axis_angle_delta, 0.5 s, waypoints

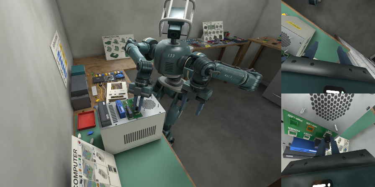R 544 184 274, 38 16 -91, -39 92 0, 17. L 399 390 326, 0 0 -100, -1 100 0, 64. Base. Camera 892 563 759, -56 -57 -60, -72 69 2

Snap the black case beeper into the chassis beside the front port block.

right position: 0.1 -0.1 -3.0; rotation: -0.56 0.62 -0.55 0.1; gripper: 0.8
left position: 0.0 0.0 0.0
base: 0.0 0.0 0.0
